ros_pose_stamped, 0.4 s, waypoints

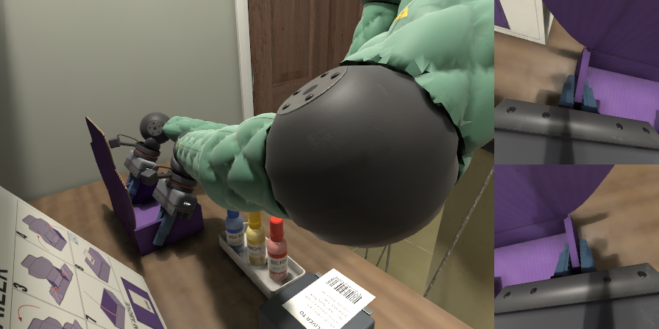R 856 -187 31, 51 25 -82, 44 -90 0, 13. L 755 13 29, 49 25 -83, 44 -90 -1, 10. Base. Camera 626 598 451, -12 -90 -42, -98 16 -6
right_pose: {position: {x: 0.8560, y: -0.1875, z: 0.0312}, orientation: {x: -0.930, y: -0.215, z: -0.290, w: 0.065}}
right_gripper: {position: 0.0129}
left_pose: {position: {x: 0.7551, y: 0.0132, z: 0.0294}, orientation: {x: -0.933, y: -0.215, z: -0.281, w: 0.068}}
left_gripper: {position: 0.0098}
base: {forward: 0.0000, left: 0.0000, turn_left: 0.000}

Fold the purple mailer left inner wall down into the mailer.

right_pose: {position: {x: 0.8339, y: -0.1965, z: 0.0657}, orientation: {x: -0.927, y: -0.213, z: -0.302, w: 0.070}}
right_gripper: {position: 0.0305}
left_pose: {position: {x: 0.7346, y: 0.0036, z: 0.0659}, orientation: {x: -0.927, y: -0.214, z: -0.301, w: 0.072}}
left_gripper: {position: 0.0296}
base: {forward: -0.0001, left: -0.0001, turn_left: -0.001}
